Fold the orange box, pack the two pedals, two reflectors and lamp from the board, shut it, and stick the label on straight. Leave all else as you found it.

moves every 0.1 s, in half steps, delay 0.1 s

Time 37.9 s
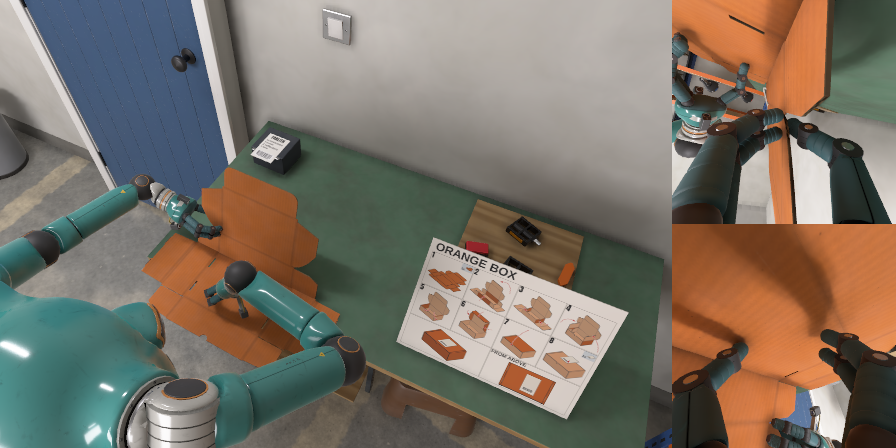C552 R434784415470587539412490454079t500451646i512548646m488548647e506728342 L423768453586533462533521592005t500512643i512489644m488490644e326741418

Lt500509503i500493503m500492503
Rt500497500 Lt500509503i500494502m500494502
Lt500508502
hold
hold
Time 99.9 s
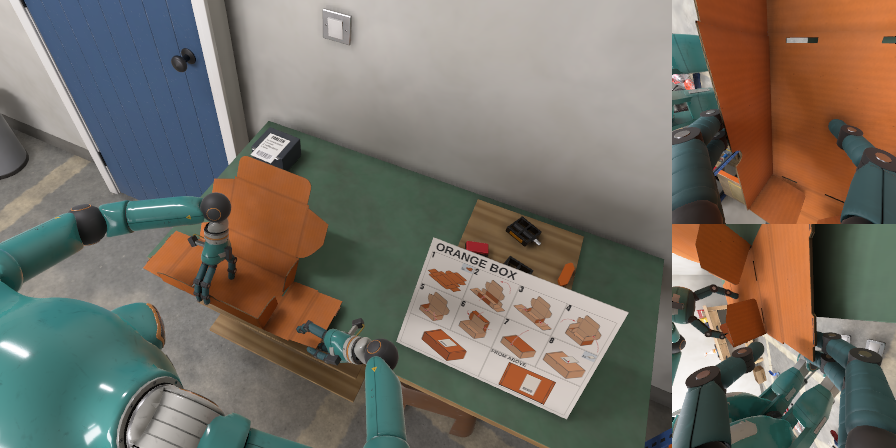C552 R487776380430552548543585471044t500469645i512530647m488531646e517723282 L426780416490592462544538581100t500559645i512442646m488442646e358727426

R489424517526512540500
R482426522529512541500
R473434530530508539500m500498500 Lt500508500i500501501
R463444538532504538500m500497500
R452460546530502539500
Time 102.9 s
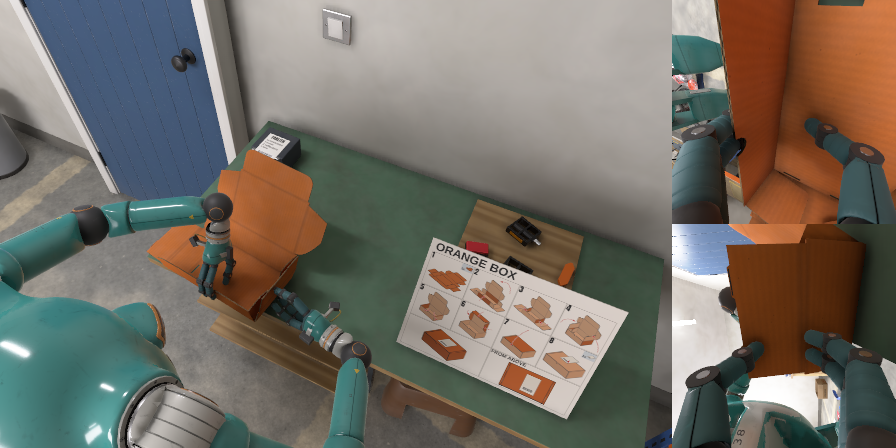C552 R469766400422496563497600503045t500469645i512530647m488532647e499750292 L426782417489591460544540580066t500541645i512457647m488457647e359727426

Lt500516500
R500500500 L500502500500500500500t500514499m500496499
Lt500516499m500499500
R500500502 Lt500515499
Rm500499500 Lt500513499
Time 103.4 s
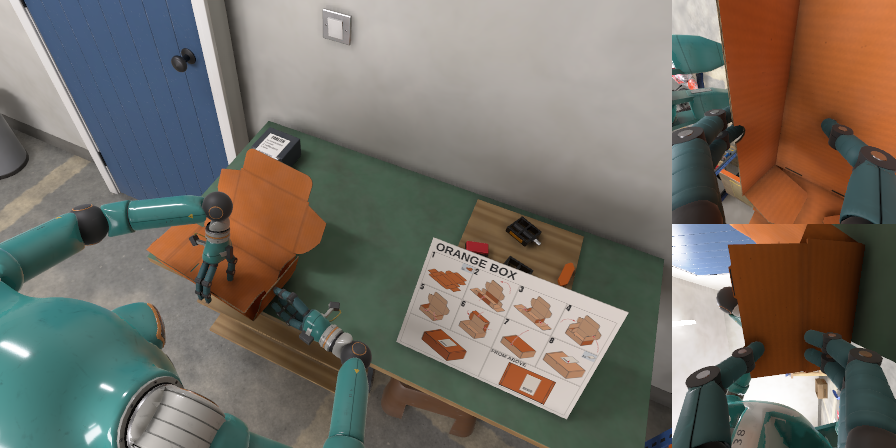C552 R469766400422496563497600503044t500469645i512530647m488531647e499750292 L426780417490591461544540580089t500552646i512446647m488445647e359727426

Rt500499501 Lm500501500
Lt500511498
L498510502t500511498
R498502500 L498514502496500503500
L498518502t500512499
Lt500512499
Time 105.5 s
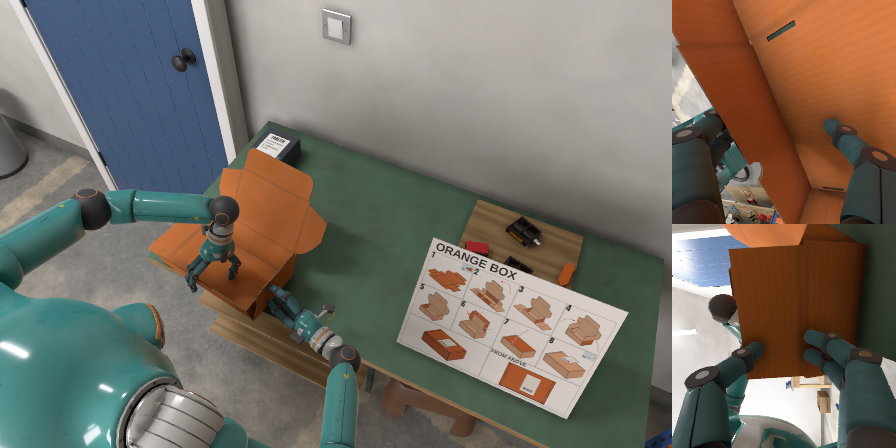C552 R467766401429496571497600503045t500469646i512530647m488530647e496752288 L421781422473593477584535542092t500555646i512445647m488446647e363717430

R477500517
R486500513t500501500
hold
hold
L496520503497508505500t500516497
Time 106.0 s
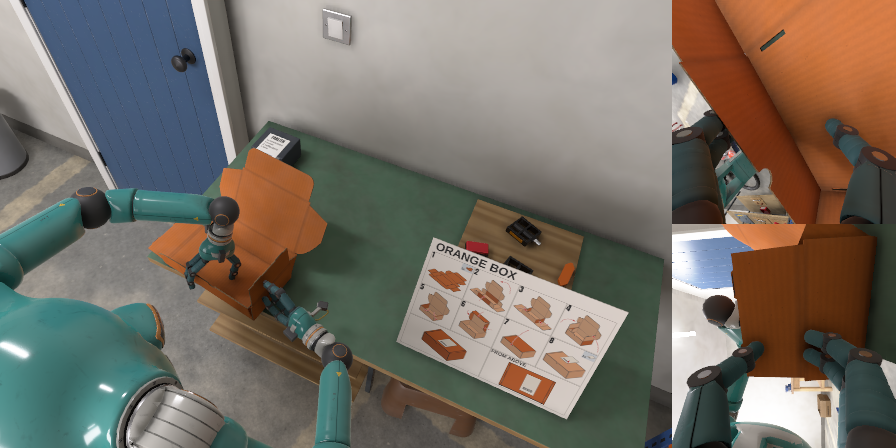C552 R463766404430496571497600503044t500469646i512530647m488530647e495753289 L420781422472594478586534538093t500556646i512445647m488446647e363716430

L497520505497514505500i500502500
L497520507497516507500t500515497
R501502504497500496500m500501499 L497520507495516507500
R498500509485500485500 L497522505495512507500
R494498511470498471500
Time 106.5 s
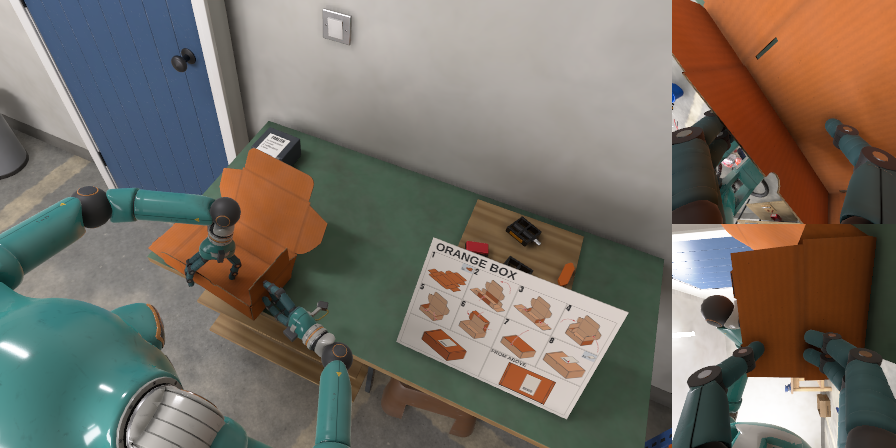C552 R463766404430499571500600500043t500469646i512530647m488529646e499750289 L420781424470594482590534528092t500555646i512446647m488446647e364716430

R493498514464498464500 Li500501500
R493500514462496463500t500500499
R492502512464492462500m500500501
R494504511466488464500t500500499
R498506509479492478500 Li500501500
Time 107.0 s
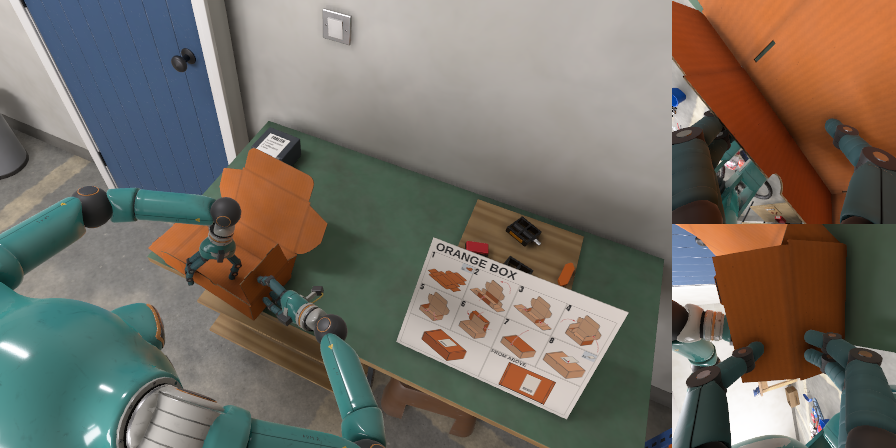C552 R460766406434543561532590471045t500469645i512530647m488531646e520722303 L420781424470594482590534527092t500555645i512446646m488446647e364715430

R501504506490498492500m500499500
R502504502
hold
Rt500501501 Lt500515497
R499504504498498498500
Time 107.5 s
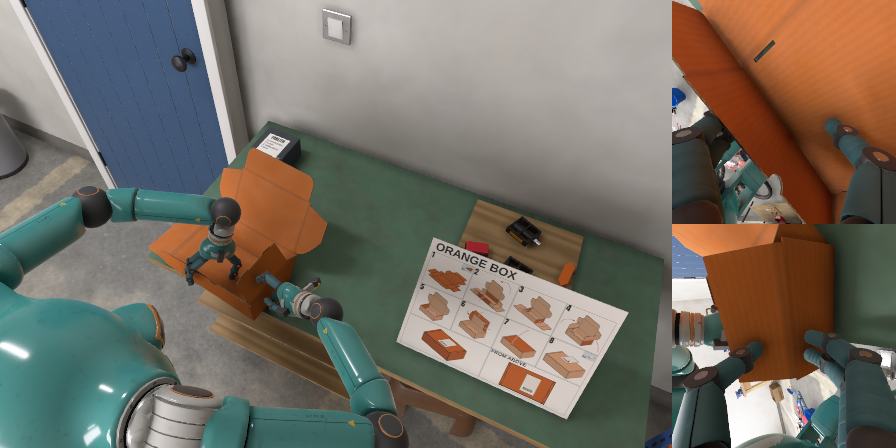C552 R460767407436551557538586466045t500468645i512530647m488530647e521719305 L420781424470594482590534527092t500555645i512446646m488446647e364716430

R497504505492496489500
R495506507486494482500t500502500
R494506509483492479500
R493510507481492479500t500503500
R495510507483492479500e502470549
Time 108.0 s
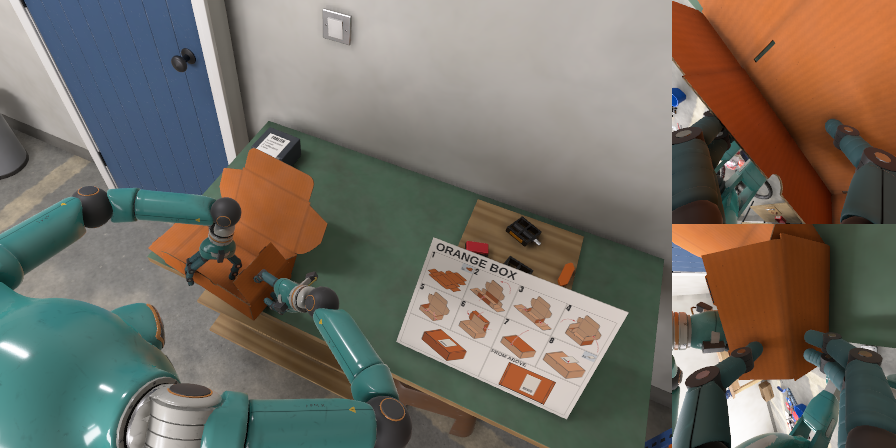C552 R459767408440564548550577460046t500468646i512530647m488530647e523713314 L420781424470594482590534527092t500555645i512446646m488446647e364716430

R495512505486494480500
R495512505486494480500t500504499
R497516505487494484500
R499512504492496489500 Lt500514499i500501501
hold
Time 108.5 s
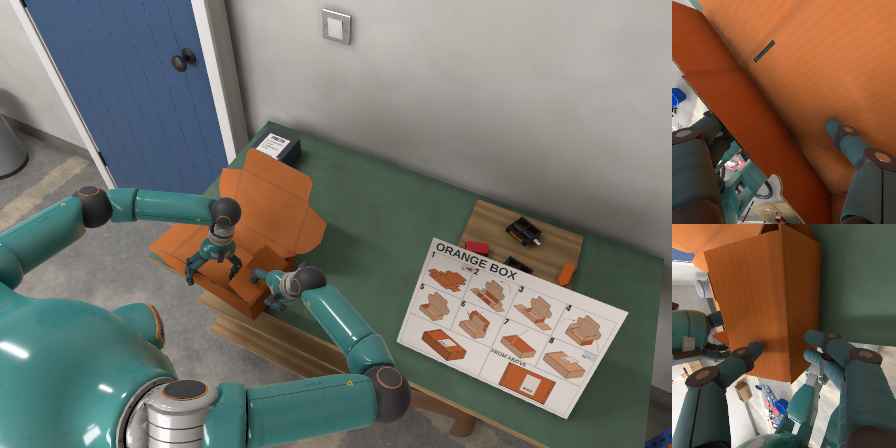C552 R458770408448577537563564455046t500467646i512530647m488530647e522709323 L420781424470594482590534527092t500555645i512446646m488446647e364715430

Rt500505499 Lt500513499
hold
Rt500506499 L498520498
R501506496 L499520494i500502500 B501501500
R504506489t500507499 L500520488 B504503500
R505506485 L502520481 B506506500
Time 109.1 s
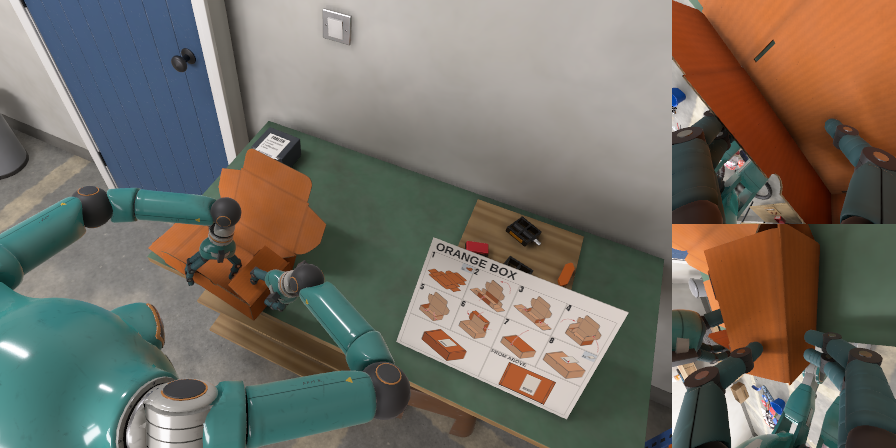C552 R458770408449578537564563455045t500468645i512530647m488530647e523708323 L420781424470594482590534528092t500555645i512446647m488446647e364716431

R507506482 L503520477 B508508500
R508506478t500506500 L505520473t500512499 B509509500
R509508476 L505520473 B510509500
R509508474 L504520471 B511509500
R509508476498500500500 L505520473 B510509500
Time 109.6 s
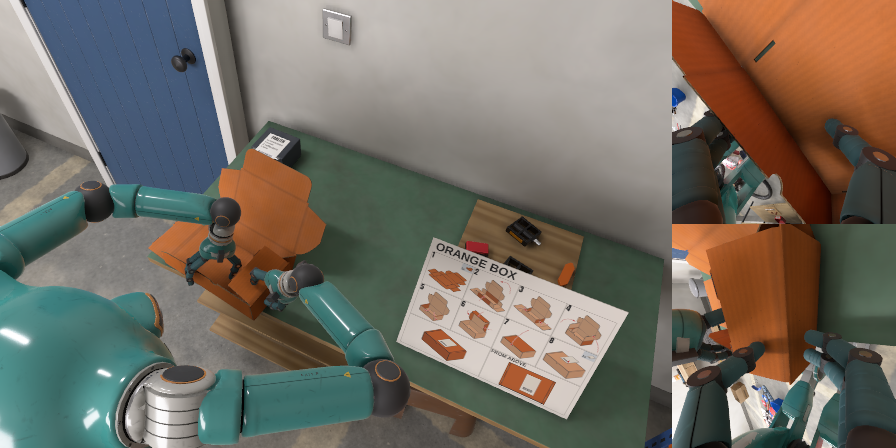C552 R458770408449578537564563455044t500470646i512530647m488530647e522706323 L420781424470594482590534527092t500555646i512446647m488446647e364717436

R508508480t500504499 L503520477 B509508500
R507508482 L502520479t500512498i500502500 B507506500
R506508489 L501520485 B505504500
R505508495 Lt500511498 B503502500
Rt500503500 L497520496
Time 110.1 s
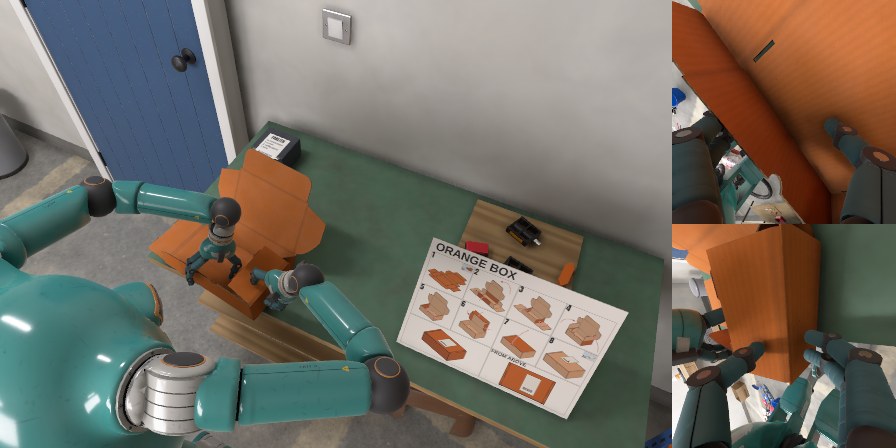C552 R458770408449578537563563455043t500470645i512530647m488530647e522705324 L420781424470594482590534527092t500555645i512445646m488446647e364718440

hold
hold
R500502502500500500500 L502506502500500500500
R500500502498502498500 L502512502
R498496498485514485500
R494492493472526471500t500502500 Lt500505500i500503501
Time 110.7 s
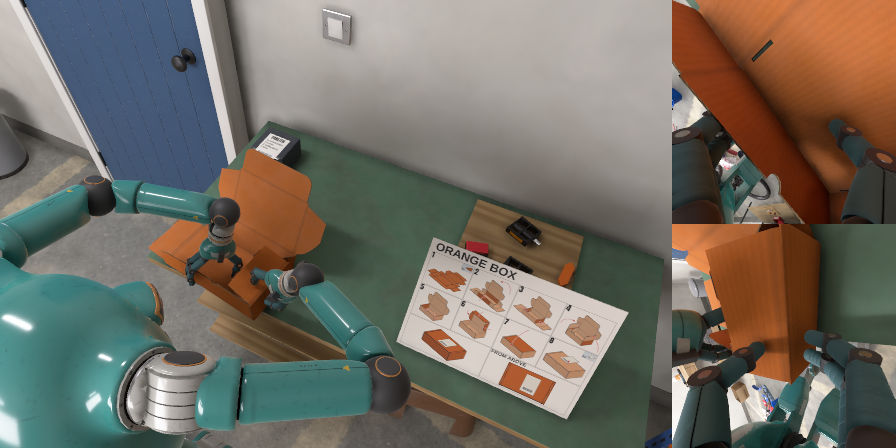C552 R458769408453581535564558450043t500470646i512530647m488530647e522703325 L421781424472594483590532528097t500559645i512445646m488446647e364718440

R493490493466536464500 Li500504501
R491490494465546466500 Lt500504501
R489492494466554472500t500501499 Lt500503500
R485494495467558480500 Lt500502500
R482496493470560484500t500499500 Lt500501500i500505501
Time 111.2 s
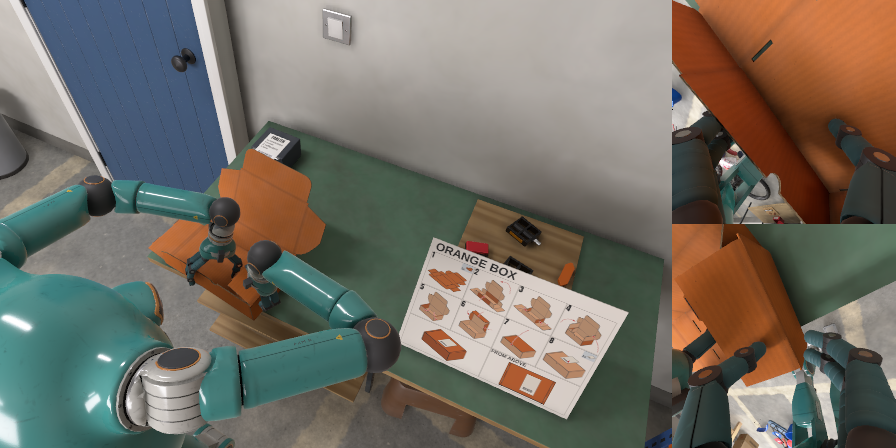C552 R455766405488597520545523414042t500472645i512530647m488530647e518702344 L421781424472594483591532528096t500559645i512445646m488446647e364717440

R480496494471562486500 Lt500500501
R481498496482564491500t500498501 Lt500499500
R479504496495568497500 Li500506501
R477506497506568501500t500497501e485520517 Lt500498500
R477508499512566500500 Lt500497500
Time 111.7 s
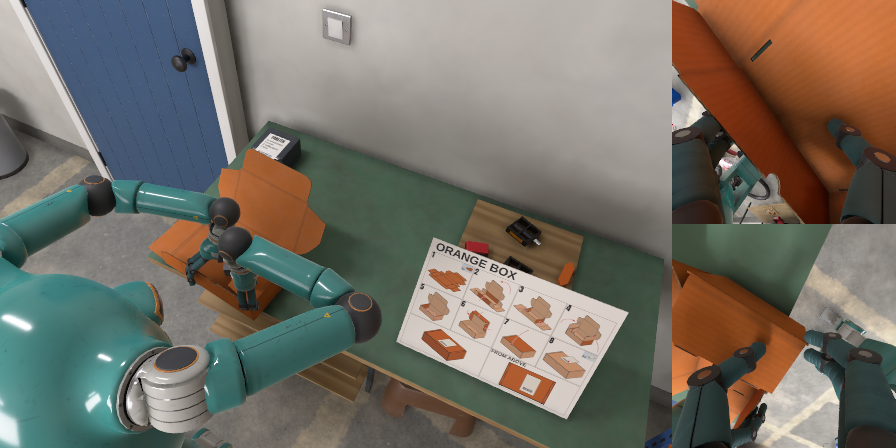C552 R451765404502599512488512402042t500471645i512530647m488530647e512706356 L421781424472594483591532528096t500558645i512444646m488446647e364718440

R478514500523560493500t500497501 Lt500496501i500507501
R480518500536554487500t500497501
R484518499536536487500t500496501 Lt500495501
R492516500527516490500 Li500508501
R496514499519504492500 Lt500494501
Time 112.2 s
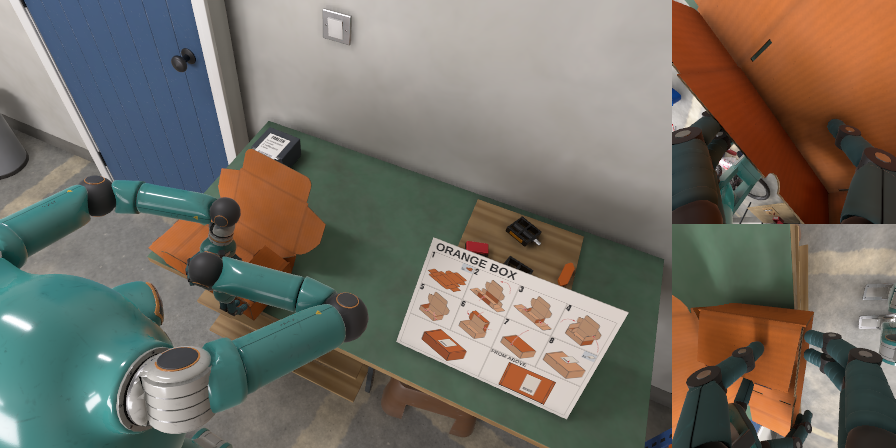C552 R447768404520592534454540420045t500468646i512530647m488530647e506715360 L421781424472594483591532528096t500558645i512444646m488446647e364718440

R498514498516502491500t500499500 Lt500493501
R498512500511500494500 Lt500493501i500509501
L496512501t500493501
Rt500501499
Rt500502499
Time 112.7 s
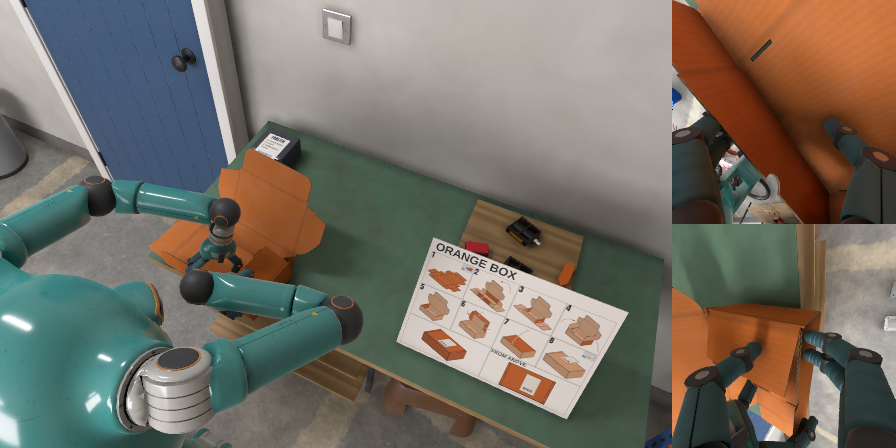C552 R447769404525587542456549425047t500467646i512531647m488530647e505718360 L421781424472594483590532528091t500554646i512445646m488446647e364718440

R498504500t500501500 L496510501i500507501m500501500
Rt500505499i500497499m500497499 L484478503t500491500i500503501m500510500e493472514
Rt500507499i500495499m500495499 L467432509t500490500i500501501m500511500e474430534
L459412529493488485500t500492500i500498500m500511500e426422546
L453430550486472462500t500495500m500512500
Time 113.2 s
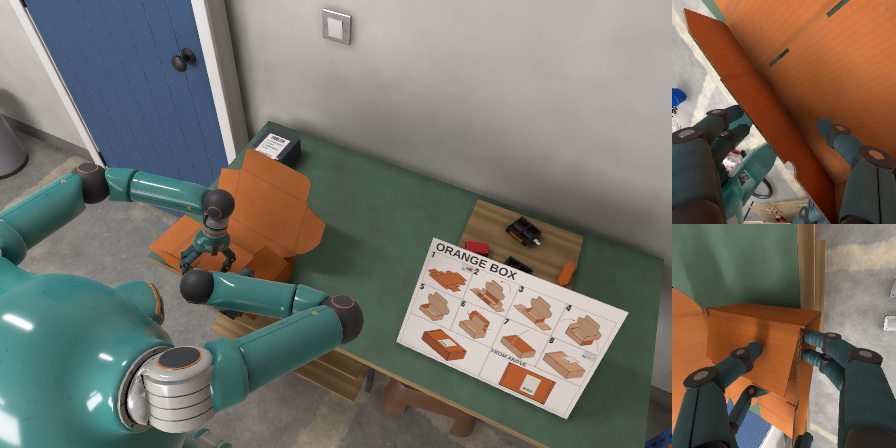C552 R447769404524587542456549425043t500468645i512529646m488528646e504718360 L416770427475595481591530530076t500544646i512447647m488456647e356707446

L452454567483460446500t500496500m500512500
Rt500506499 L457472572482456440500t500496500m500512500
Ri500496500m500497500 L464480573481454437500t500494500m500512500
Ri500497500 L466482572481452437500t500489500m500505500
Rt500503500i500498500m500499500 L472490571474450442500t500488500m500506500
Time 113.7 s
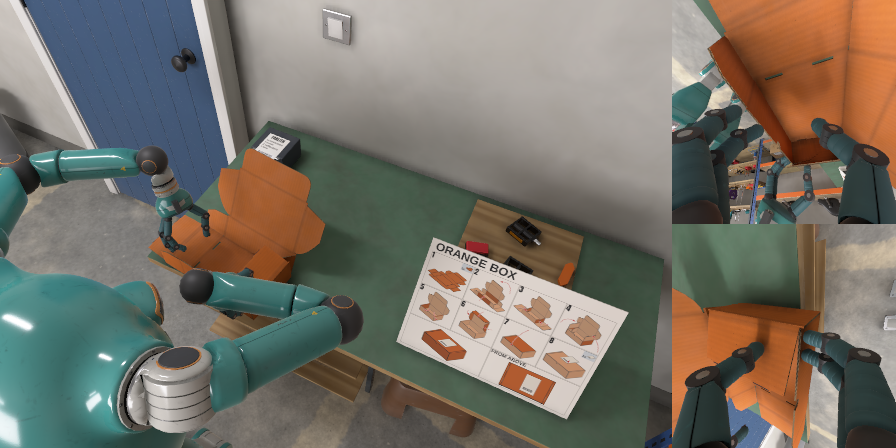C552 R447769404524587542456549425041t500469645i512529646m488527646e504718360 L407761444538587468576490564060t500536646i512446647m488472647e312708444

L482500573464448452500t500498499i500502500m500503499
Rt500501500i500499500 L497512574453448461500t500489497i500514500m500513497
Rt500502500 L507520572444450466500t500496500i500504500m500501500
L512524571439452472500i500510500
Rt500501500m500501500 L516526570440452474500i500512500
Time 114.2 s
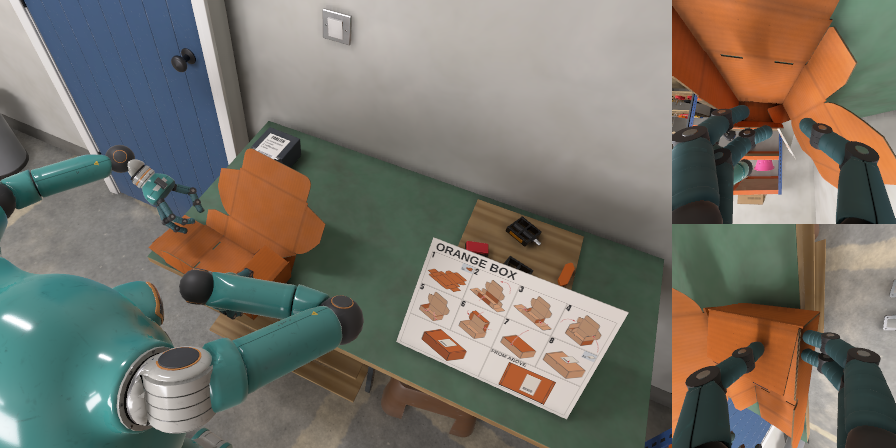C552 R447769404524587542456549425041t500469645i512529647m488527646e504718360 L407762464579550466535507593043t500526645i512454647m488477646e305723436

L531536573447456478500i500511500
Ri500499500 L547548578454464487500i500512500
L555538550469482496500i500512500
L554520503484502501500t500490497i500506499m500507498
L550506476494512501500t500499500i500500499m500499500
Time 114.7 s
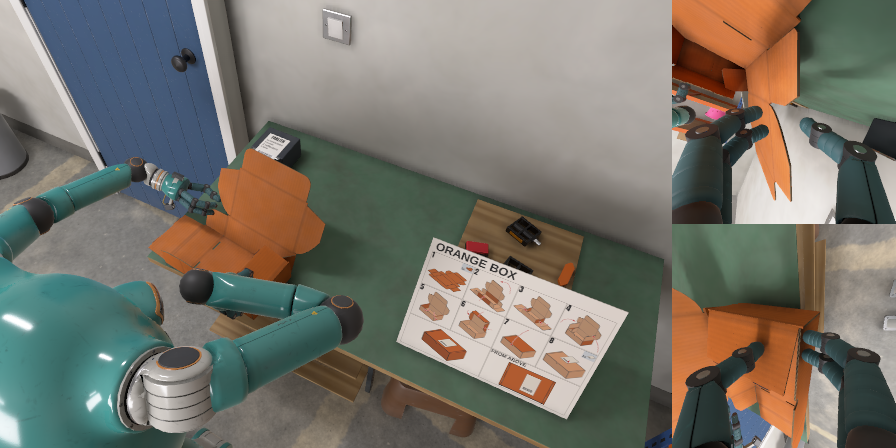C552 R447769404524587542456549425042t500469645i512529647m488528646e504718360 L419770478591531471516538591034t500525645i512471647m488476646e324732436

L547504470498512500500t500501500i500504500m500499500
L547504470496514501500t500505501i500504500
Rt500501500 L547504472496514501500
L534502479498510500500i500502500
L514502491
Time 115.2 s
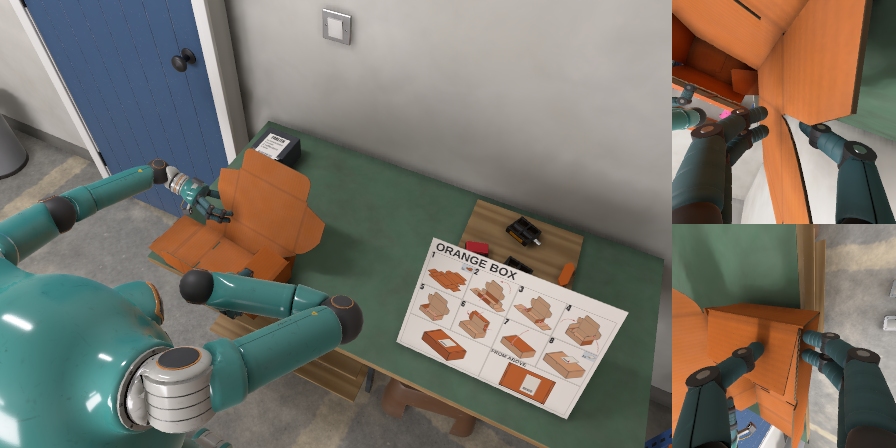C552 R447769404524587542456549425042t500469645i512529647m488528646e504718360 L430771470587530460526541588033t500526645i512475646m488476646e335732438

hold
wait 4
L500502502
hold
hold
hold
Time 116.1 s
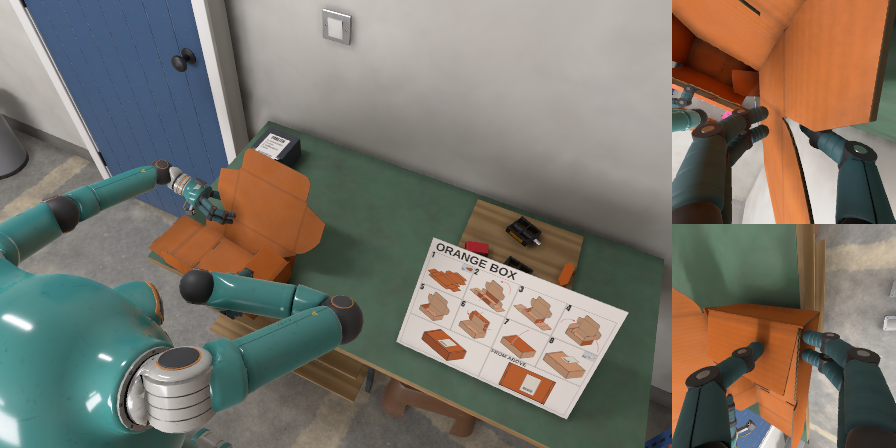C552 R447769404525587542456549425042t500469645i512529647m488528646e504718360 L431771471587530460526540588033t500526645i512475646m488476646e336732438

L500500498t500496500i500505500m500504500
L500500498500502500500
L498500498500504500500t500496500i500505500m500504500
L500498498500504500500t500496500i500505500m500504500
Lt500496500i500505500m500504500
L500498498500502500500t500496500i500505500m500504500
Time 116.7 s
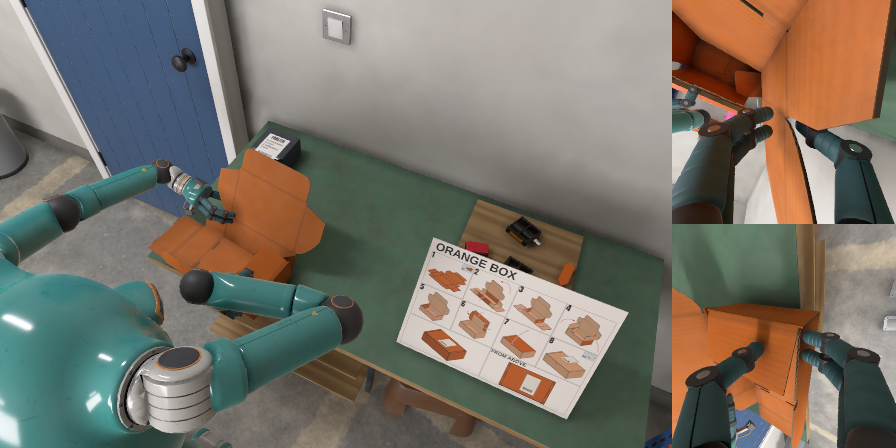C552 R447769404525587542456549425042t500469645i512529647m488528646e504718360 L430770470586530458528540587021t500520645i512482647m488481646e336731438

L500498498500504500500t500496500i500505500m500504500
L500498498502504500500t500496500i500505500m500504500
L500500498t500496500i500505500m500504500
L498500498500502500500t500496500i500505500m500504500
L498498498500504500500t500496500i500505500m500504500
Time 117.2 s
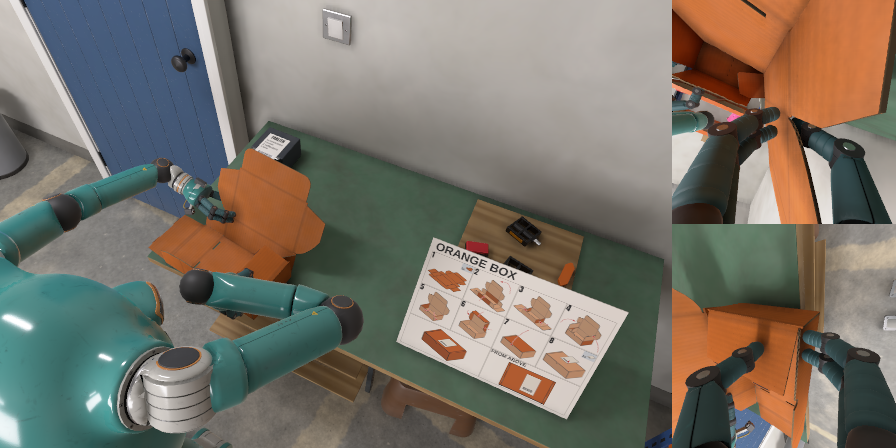C552 R447769404525587542456549425042t500469645i512529647m488528646e504718360 L430770469585530456530540587009t500514645i512489647m488487646e337731438

L500496498502504500500t500496500i500505500m500504500
L496496491510508500500t500501500i500505500m500504500
L491494484518514498500i500504500m500505500
L488494480521516494500m500505500
L490496482520514490500m500505500
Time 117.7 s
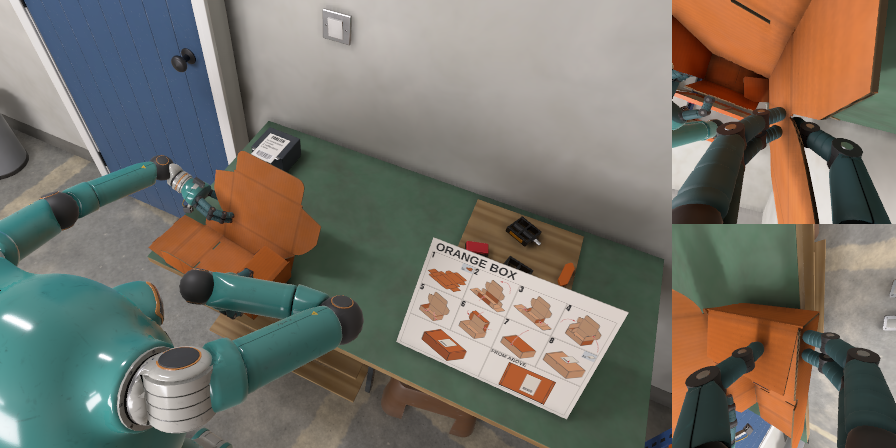C552 R447769404524587542456549425042t500469645i512529647m488528646e504718360 L428769466581533452539529587004t500515646i512495647m488493647e335730439

L489498484520512488500t500490496i500507497m500505497
L489500484520512488500t500480491i500514493m500512494
L488500482520514488500t500473486i500520489m500516490
L489500484520512488500t500476487i500520489m500516491
L494502491513506491500t500476487m500517491
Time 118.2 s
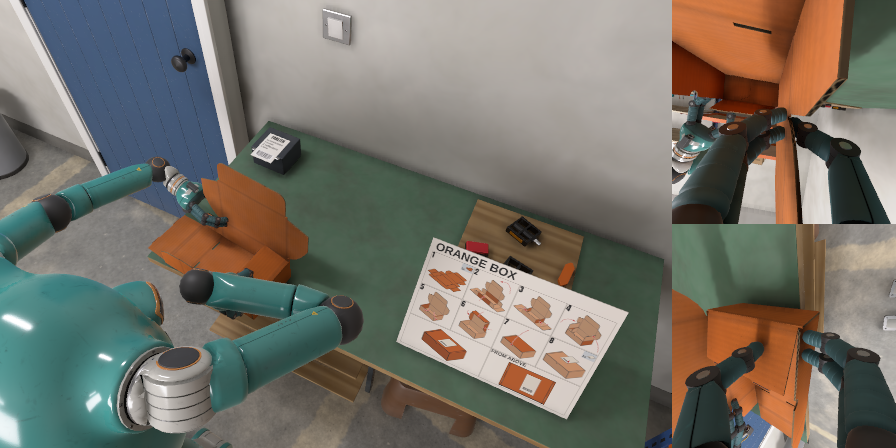C552 R447769404524587542456549425042t500469645i512529647m488528646e504718360 L425768462580533449551508585000t500511644i512497646m488496645e330732437

L497502496
Li500521488
hold
R500504500
R498510500e499496504
R494516499e496492511
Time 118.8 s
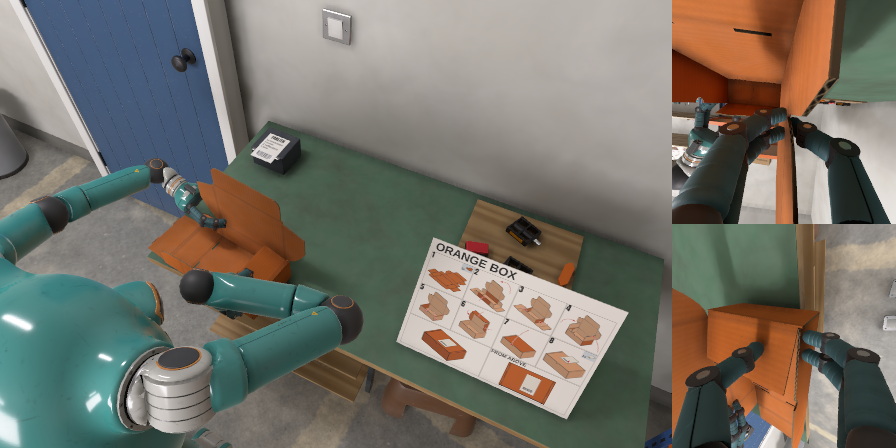C552 R447769404524587542456549425042t500469645i512529647m488528646e504717360 L425768461580533449552505585000t500510644i512497646m488496645e329732437

R494520501e496494511
R494522501i500501500m500502500e496496509 L500504502
R496522501t500502500e497502505
R496522501e496506499
Rt500502500i500501500
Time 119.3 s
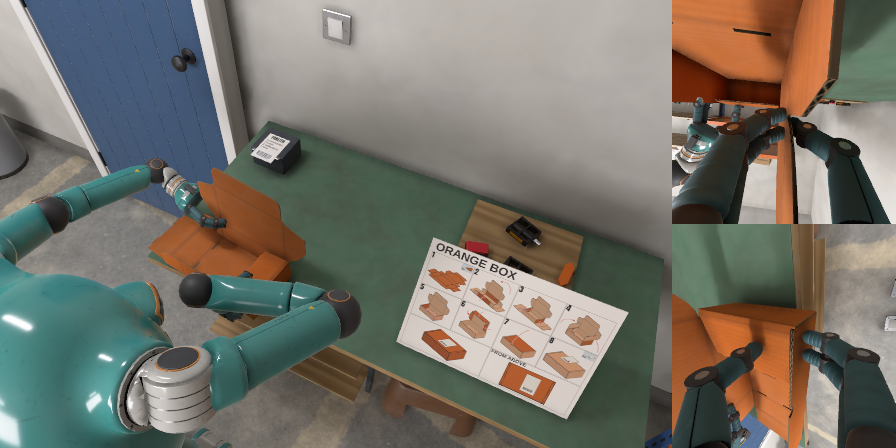C552 R446773404525587543456549425045t500467646i512529647m488529646e503717362 L425768461580533449552505585000t500510644i512497646m488496645e330732437

Ri500501500
Rt500503500
hold
R502504502495500503500t500504499
R504496501472498514500
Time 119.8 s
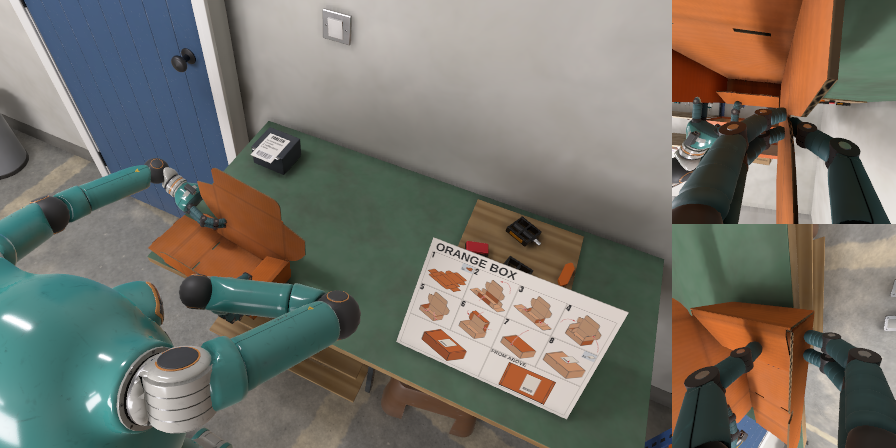C552 R445775404524587542456549425046t500467646i512530647m488530646e503717362 L425768461580533449552505585000t500510644i512497646m488496645e330732437

R504486501448496527500t500505499
R507480503435490534500
R509480502433482532500
R509482504437474529500t500504500
R511486504444464524500
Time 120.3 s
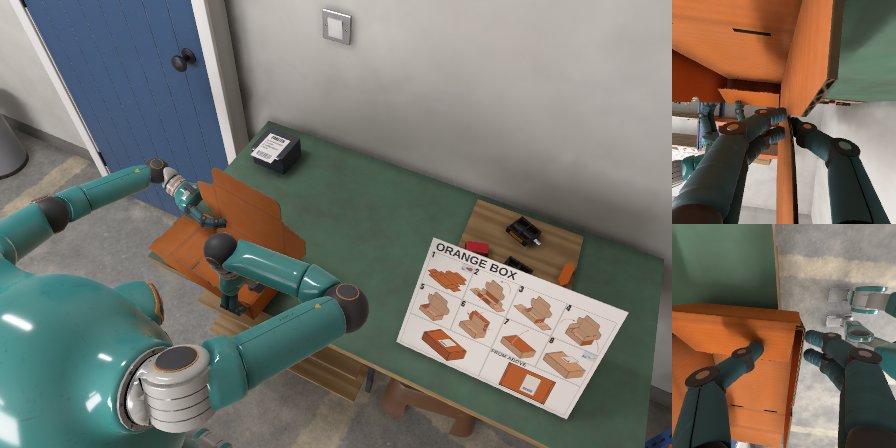C552 R446770404501600497459498409044t500469645i512530647m488530646e506707363 L425768461580533449552505585000t500510644i512497646m488496645e330732437

R513490502456450515500
R515494501471436508500 L500504500
R518498500484430503500t500501500
R518502500495428503500t500499500
R518504500504428501500
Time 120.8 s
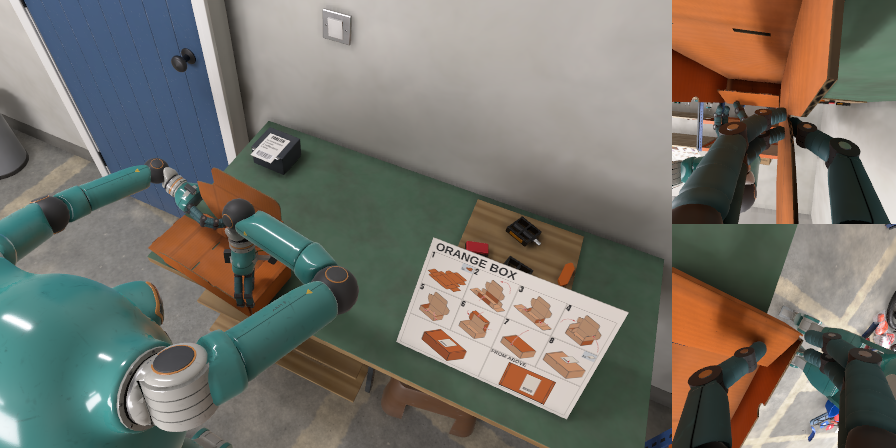C552 R450768404503595469510469405041t500472645i512530647m488530646e501705371 L425768461580533449552505585000t500510644i512497646m488496645e330732437

R518506500513428503500
R518510500523436514500t500497501
R519514502534446526500t500497501
R519518502540452535500t500496501
R516520501542456538500
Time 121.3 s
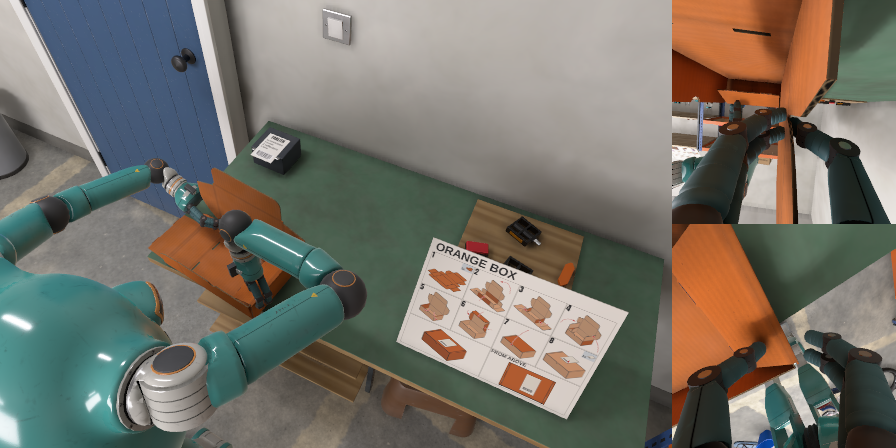C552 R455770405503600494564493424043t500470645i512530647m488530646e511703358 L425768461580533449552505585000t500510644i512497646m488496645e330732437

R511522502542462547500
R509522504541468551500
R507520503533482544500
R502516502526496536500
R498514502521502531500
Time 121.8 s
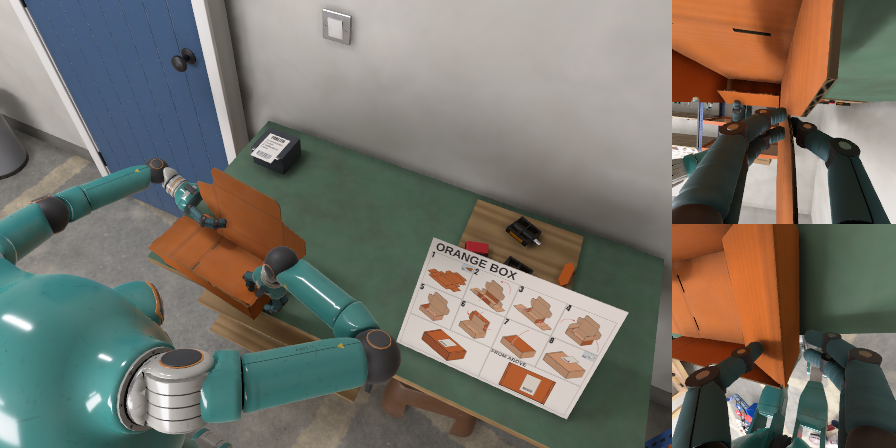C552 R456774407464590524575544450045t500468646i512530647m488530646e520708331 L425768461580533449552505585000t500510644i512497646m488496645e330732437

R498512502518502529500
R500508500512502518500t500501500e503506473 Li500522487m500516492
hold
Rt500502500
R500502502
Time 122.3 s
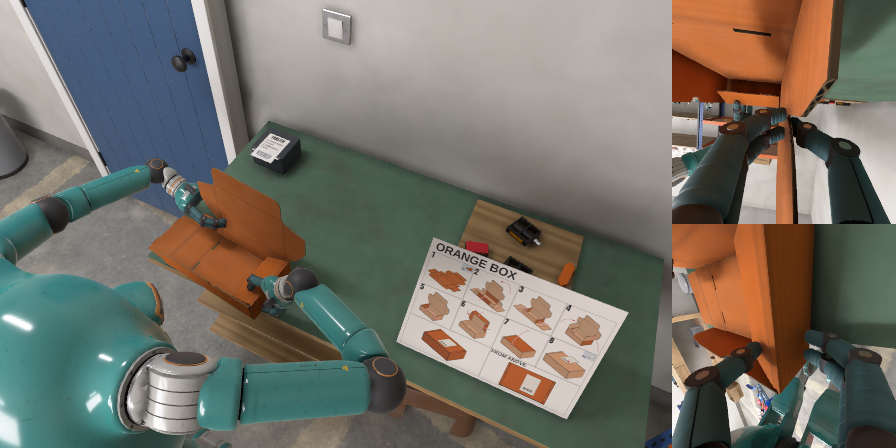C552 R456776407450580534566560455046t500467646i512530647m488530646e521709325 L425768461580533449552505585000t500510644i512497646m488496645e329732437

R500504502498500498500t500501500i500496500m500496500
R495508503486500480500i500495500m500495500
R489512506471500459500i500495500
R488518511465500448500i500495500m500495500
R490526510465500446500t500501500i500495500m500496500
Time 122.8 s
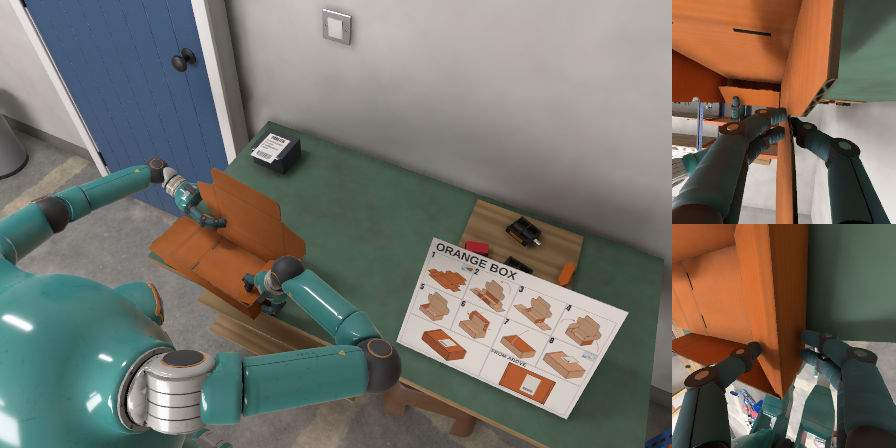C552 R454778408471594519578535448041t500466646i512525647m488525646e518709340 L425768461580533449552505585000t500510644i512497646m488496645e330732437

R493528507467500450500i500495500m500496500
R497524505473502457500i500495500m500496500
R500516502485500475500i500495500m500496500
R502508500i500495500m500496500 L500502500
R507504494506500507500t500506499i500496499m500497499
